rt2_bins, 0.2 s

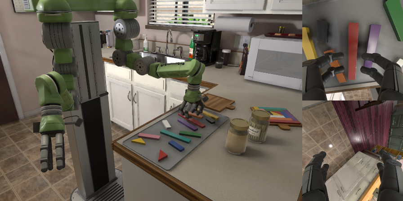R 468 -463 1090, 51 -35 -79, 72 -32 61, 126, tips 18 -74 147, 18 74 147, -18 74 147, -18 -74 147. L 519 227 997, 0 0 -100, -21 -98 0, 38, tips 18 27 131, 18 -27 131, -18 -27 131, -18 27 131. Base. Camera 1008 -638 1517, -61 68 -41, 75 66 0

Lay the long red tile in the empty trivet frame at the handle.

0 128 128 128 128 128 128 0 128 128 128 128 128 128 128 128 128 128 128 128 128 128 125 128 128 128 181 128 127 128 128 129 128 128 129 128 128 127 128 128 128 128
